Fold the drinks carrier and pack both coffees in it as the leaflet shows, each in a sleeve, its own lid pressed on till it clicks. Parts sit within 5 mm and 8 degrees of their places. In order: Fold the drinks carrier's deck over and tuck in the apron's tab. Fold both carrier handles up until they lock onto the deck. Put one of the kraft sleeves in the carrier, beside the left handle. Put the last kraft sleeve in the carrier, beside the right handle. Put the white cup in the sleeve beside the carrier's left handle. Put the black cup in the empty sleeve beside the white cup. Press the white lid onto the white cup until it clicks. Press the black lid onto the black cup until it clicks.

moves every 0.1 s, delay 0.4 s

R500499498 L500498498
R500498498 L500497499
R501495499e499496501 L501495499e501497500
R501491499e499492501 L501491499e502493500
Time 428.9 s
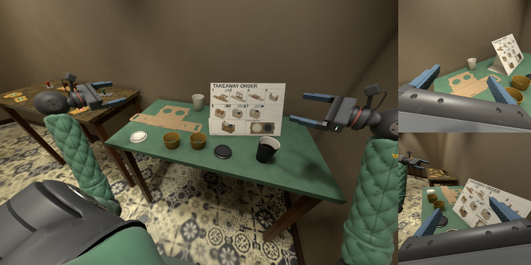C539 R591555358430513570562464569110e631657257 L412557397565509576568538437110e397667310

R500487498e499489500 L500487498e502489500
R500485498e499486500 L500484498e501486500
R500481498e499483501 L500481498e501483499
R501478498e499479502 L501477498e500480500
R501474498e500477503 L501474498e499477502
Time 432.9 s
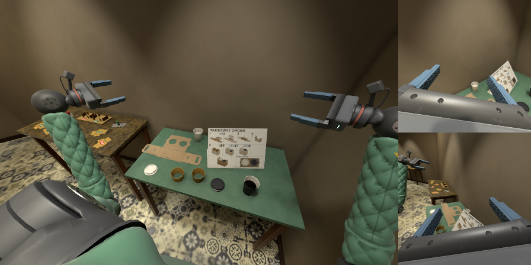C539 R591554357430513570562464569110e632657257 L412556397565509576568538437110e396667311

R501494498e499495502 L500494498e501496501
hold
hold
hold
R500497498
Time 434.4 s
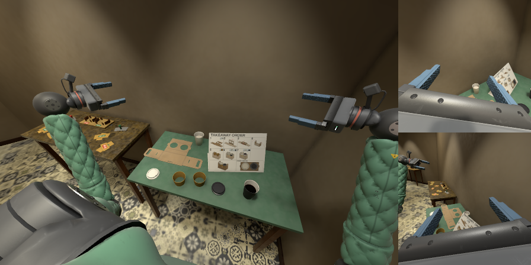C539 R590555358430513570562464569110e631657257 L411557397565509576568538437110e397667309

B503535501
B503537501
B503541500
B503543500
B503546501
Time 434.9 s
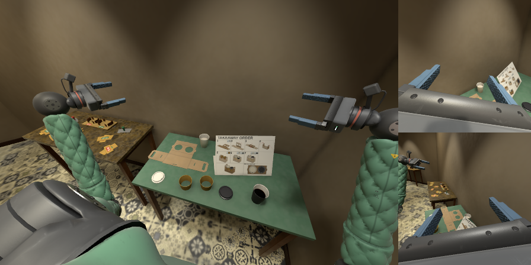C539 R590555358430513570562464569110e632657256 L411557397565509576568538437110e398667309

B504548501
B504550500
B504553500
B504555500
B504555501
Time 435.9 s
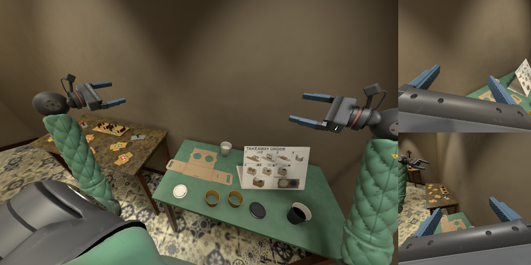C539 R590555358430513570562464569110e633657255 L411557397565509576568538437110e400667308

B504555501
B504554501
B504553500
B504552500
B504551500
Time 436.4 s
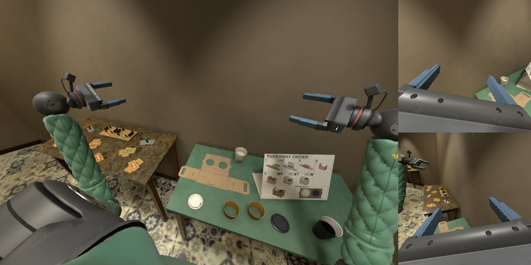C539 R591555358430513570562464569110e634657254 L412557397565509576568538437110e400667308

B504548501
B504545501
B504543500
B503540500
B503537500
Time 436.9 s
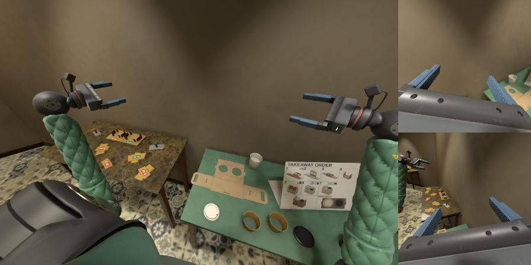C539 R591555358430513570562464569110e633657255 L412557397565509576568538437110e400667308

B502532500
B502530500
B502526501
B502521500
B502518500
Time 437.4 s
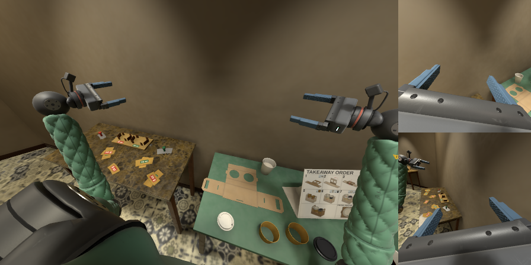C539 R591555357430513570562464569110e633657255 L412557396565509576568538437110e399667308

B501515500
B501510500
B500505500
hold
hold
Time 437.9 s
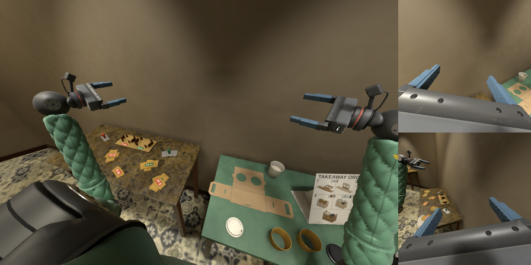C539 R591555357430513570562464569110e632657255 L412557397565509576568538437110e399667309

hold
hold
hold
hold
hold
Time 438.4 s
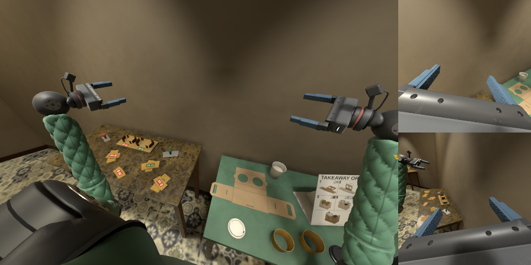C539 R591555357430513570562464569110e631657256 L412557396565509576568538437110e397667310

hold
hold
Re505497498
Re521491489
Re534484481
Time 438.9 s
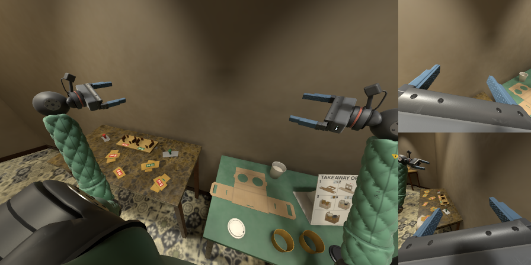C539 R591555358430513570562464569110e631657256 L412557397565509576568538437110e397667309

Re537481478
Re537478477
Re535476479
Re534475480
Re533473480
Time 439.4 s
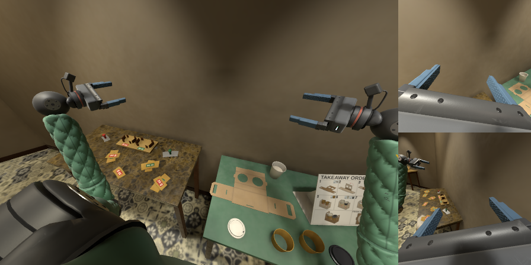C539 R591555358430513570562464569110e639653251 L412557397565509576568538437110e397667309

R500499498e530472482
Re529471483
Re528470483
Re526468485
Re523469486
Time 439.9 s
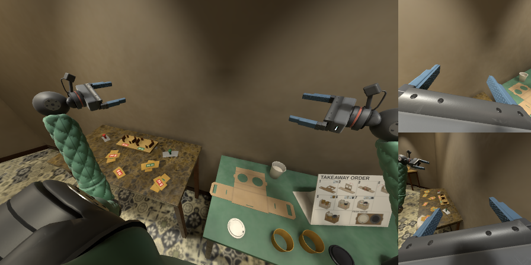C539 R590555358430513570562464569110e659640239 L411557397565509576568538437110e397667310

Re521469487
Re520468488
Re519467489
Re517469490
Re515470491
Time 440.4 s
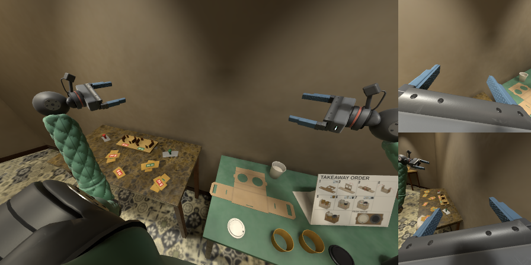C539 R590555358430513570562464569110e676620227 L411557397565509576568538437110e397667310

Re513470493
Re512472493
Re510472495
Re509473496
Re508474497
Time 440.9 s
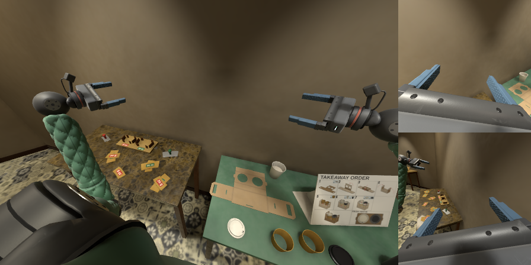C539 R590555358430513570562464569110e686602220 L411557397565509576568538437110e397667310

Re507475498
Re506476498
Re505476499
Re504478500
Re503481501
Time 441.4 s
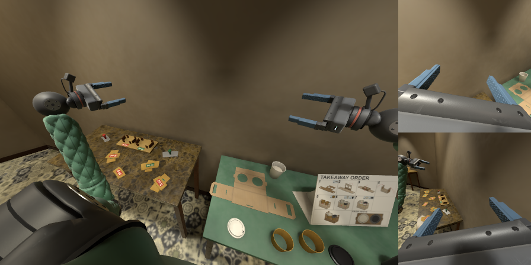C539 R590555358430512570562464569110e690589217 L411557397565509576568538437110e397667310

hold
hold
hold
hold
R501504497499500500500 L508497507501503503500
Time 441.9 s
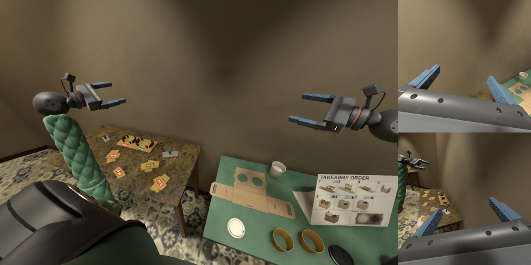C539 R590555358430512570562464569110e693576214 L411557397565509576568538437110e397667310

R501510496 L518496516502506506497
R501517496498500500500 L532499520503509508500
R502522496497500500497 L544505521503511510492
R503526496496500499500e499506498 L550511518504512511500
R503529495496500499495 L551514513504512511495
R503530494496500499500 L552516510504512512500
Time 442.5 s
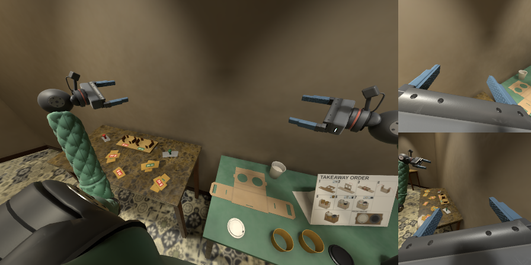C539 R591558358430513570562464570110e693576213 L415557401567511573564541435110e395665312

R502530493496500500495 L551518507504512512495e502494512
R502531494496500500500 L551520506504512511500e505495512
R503532495496500499495 L551521506504513511495e503494514
R503531495496499499500 L550521505504513512500e502492515
R502531495495499499495 L550523504504512512495
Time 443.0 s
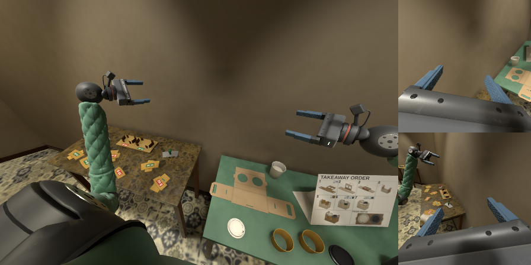C539 R592572356430519569562469572102e693579209 L441563411578522558539556427097e393661318

R502531495495500499500 L550523502504512512500
R502531494496500499495 L550524501503512512495
R502532494496500500500 L549524501503513512500
R502531495496500500495 L548524500504513511495e512491522
R502531495496500499500 L548525499504512511500e516492522
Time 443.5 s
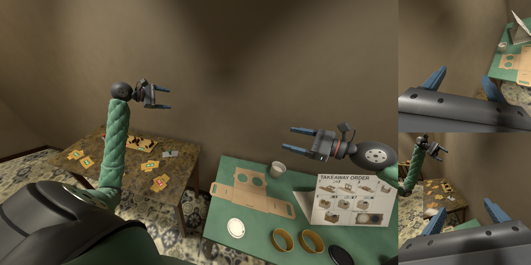C539 R593590354429525566561474575087e692584206 L468576415584536541508567426082e394658324

R502531495496500499495 L548526499504512511495e517491524
R502531495495500499500 L547525498504512512500e518490525
R502531495495500499495 L547527498504512512495
R502530495496500499500 L547526497504512511500
R501531494496500500496e497510504 L546527497504513511495
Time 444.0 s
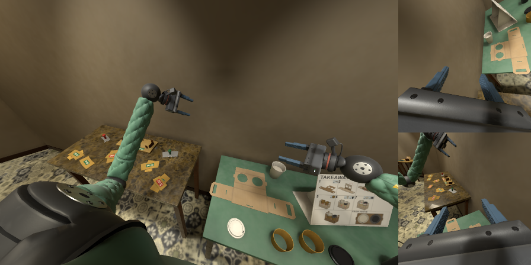C539 R595608351430530564561479577077e691589203 L495590416582552525476570432072e397653334

R501530495496500500500 L545527496504513512500
R502531495496500499500 L544527495503512512495
R502532495495500499500 L545528494504512511500
R502531495495499499500 L544529493504512511500
R501531495496499499500 L543529492504512511500
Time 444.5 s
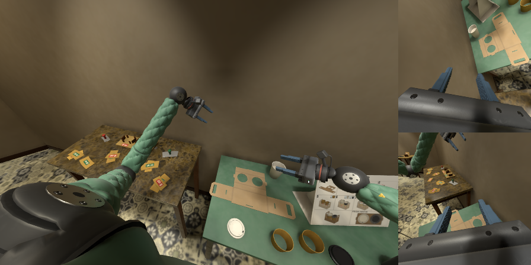C539 R596625349430536561561485578063e689593202 L520605416573568511447566446057e407648345

R501531495496500499500 L542529492504512511500
R501531495496500499500 L542530491504512512500
R501531495496500499500 L541530490504512512500
R501530496496500500500e496510508 L540530488504512511500
R501530496495500499500e496510509 L538531487504512511500
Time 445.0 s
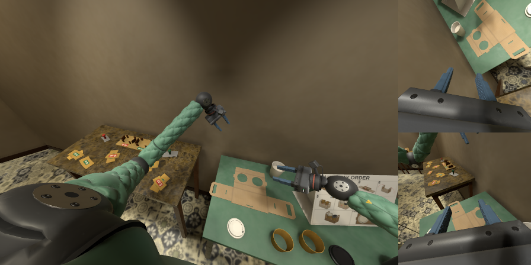C539 R597642347430541558560491580063e687598202 L544621413558581501424555465052e422644355

R501531495495500499500e495512508 L538532485503513511500
R501531495496500499500e495513507 L537532484503512511500
R501530497497500499500 L535532481504512511500
R499531498 L534534478504512512500
R499530498499500500500 L530534476504512512500
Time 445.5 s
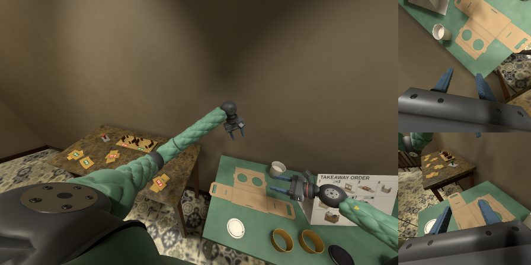C539 R598660345430546554560497580063e685602203 L567639407538592496408538488052e441641362

R499530499 L527534472504512511500
R498530499 L520533469504512511500
R498531500 L516535466504512510500
R498530500 L509541475503508507500
R498530500 L503548486501504504500
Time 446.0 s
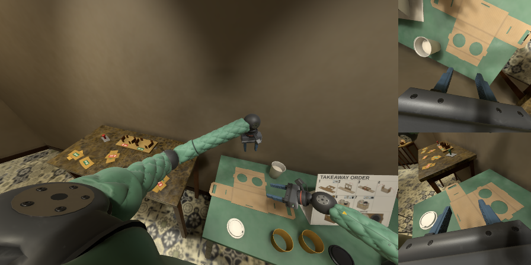C539 R599677343430549552559500581063e682609204 L586658397516599496402516512052e461639363

R498529499 L499551496
R498529499 L498553499e504512488
R499523500 L498551499e505510489
R500519500 L499548499e507510489
R499512499 L499536499
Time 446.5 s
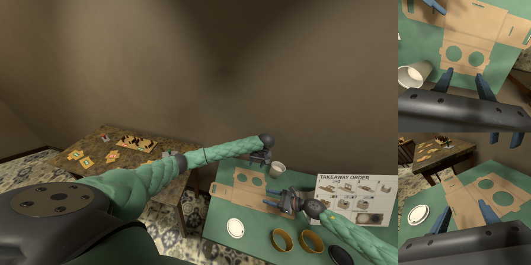C539 R598694344430549551559500581063e677619205 L594679384500600500404500528052e471643359

R498507499 L499522499
R499503500 L499510500
R499502500 L499504499
L498500500
hold
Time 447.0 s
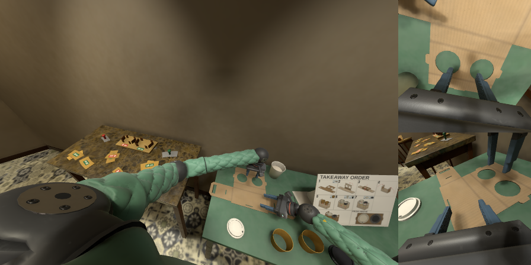C539 R598707343430549551559500581063e672627205 L594707384500600499404500528052e471649353

hold
hold
hold
hold
R498497499 L498497499
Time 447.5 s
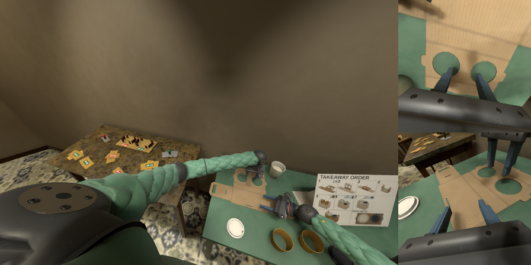C539 R599708344430549551559500580063e672628206 L594709384500600500404500528052e471650352

R497496499
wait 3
R494506504 L498505500500501500497
R489512508500500499500e493510517 L497512501501501500497
R487515508 L497516501
R490513507 L498515501
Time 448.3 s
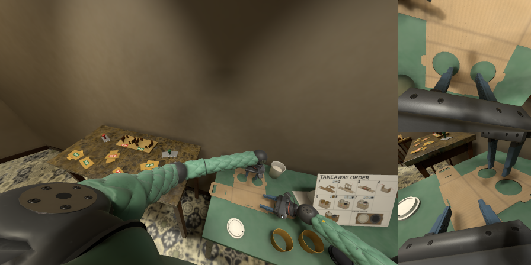C539 R598707344430549552559500580063e672627206 L594709384500600500404500528052e471650352

R493513503 L498511500
R496510501 L498506499
R498507500499501499500 L499502499
hold
hold
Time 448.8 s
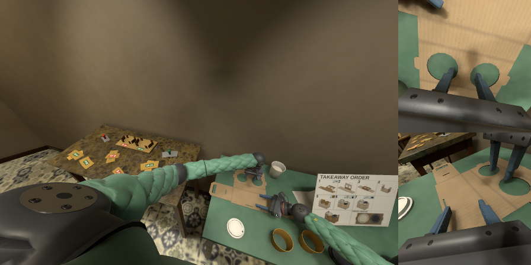C539 R594714347430550551559500581063e670631210 L594715384500600500404500529049e471651351

R499507499499500499500 L499499501500500500460
R499507498 L499499501500500500460
L499498500500500500460
L499498500500500500466
L499497500501500499500
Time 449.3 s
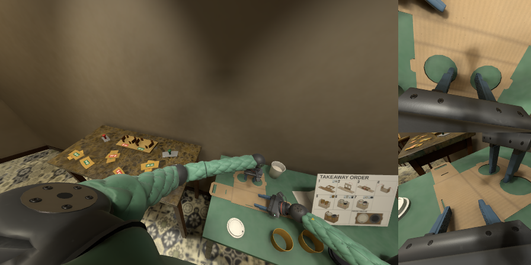C539 R594715348430549552560500580063e669633212 L594718385500600501404500529049e472652351

L498490499507500497500
L498481499513500496500
L497475496516500495500
L497472493516501495500
L496473489516501495500e486498504
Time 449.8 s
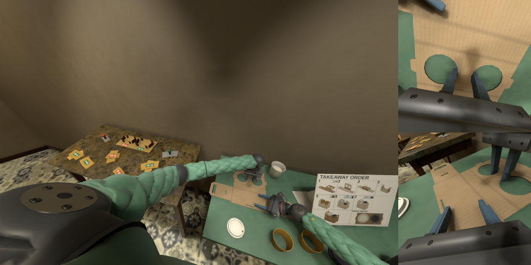C539 R594715348430549552560500580063e668633211 L594717385500600501404500529033e472652351

L496476488513501495500e489497504
L498491495502501499500
L501507504489501503516
L502518508483500505500
L502522508484500505500
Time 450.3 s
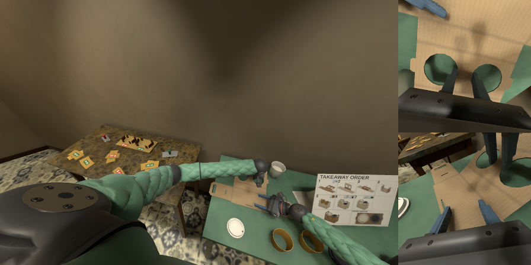C539 R594715348430549552560500580063e668633211 L593707383508595531404499528034e462652352

L500516505490500503500
L499506502495500501500
hold
hold
hold
